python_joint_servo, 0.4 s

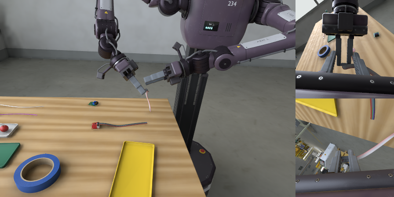R joints 9 113 -51 119 0 33 22, 402 -325 159, 40 67 -62, -86 4 -52, 16. L joints 82 4 -111 97 2 -15 -132, 381 -306 193, 15 -92 -35, -83 7 -55, 40. Torso joints 794. Camera 1015 -323 468, -87 3 -48, 0 100 7
right.servo_j([0.164, 1.969, -0.894, 2.074, 0.003, 0.575, 0.381])
right.gripper.move(0.016)
left.servo_j([1.424, 0.066, -1.937, 1.690, 0.031, -0.259, -2.306])
left.gripper.move(0.040)
torso.move(0.794)

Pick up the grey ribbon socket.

right.servo_j([0.164, 1.970, -0.895, 2.075, 0.003, 0.574, 0.381])
right.gripper.move(0.009)
left.servo_j([1.388, 0.065, -1.963, 1.616, 0.084, -0.152, -2.340])
